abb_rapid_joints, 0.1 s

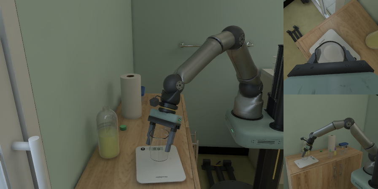R joints -49 38 -6 81 17 36 155, 514 509 105, 24 39 -89, 85 -52 0, 70. Torso joints 473. Base. Camera 487 1226 556, 11 -93 -34, -99 -10 -2
MoveAbsJ [-48.9,37.7,-5.9,80.9,16.8,36.2,155.3], vmax, fine, tool0;
g_MoveTo 70.0;
Set_torso [473.3];
Set_base [0.0,0.0,0.0];

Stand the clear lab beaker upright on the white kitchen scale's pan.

MoveAbsJ [-48.7,38.4,-5.7,81.0,17.1,35.4,154.9], vmax, fine, tool0;
g_MoveTo 63.3;
Set_base [0.0,-0.2,0.0];
